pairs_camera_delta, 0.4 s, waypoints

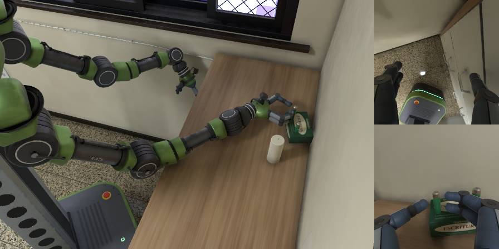R 385 -57 1228, 100 2 -8, -7 77 -63, 28, tips 0 -24 130, 12 22 131, -12 22 131. L 14 -141 1688, 11 63 77, 75 45 -48, 126, tips 0 75 145, 12 -74 147, -12 -74 147. Camera 1869, -5 -64 -77

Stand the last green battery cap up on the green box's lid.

R: position x=-36 y=-33 z=-37 rotation rx=-0.1 ry=-0.1 rz=+0.0 grip=+16 thumb thumb_x=+0 thumb_y=-8 thumb_z=+0 index index_x=+0 index_y=+8 index_z=+0 middle middle_x=+0 middle_y=+8 middle_z=+0 | L: position x=+0 y=+0 z=+0
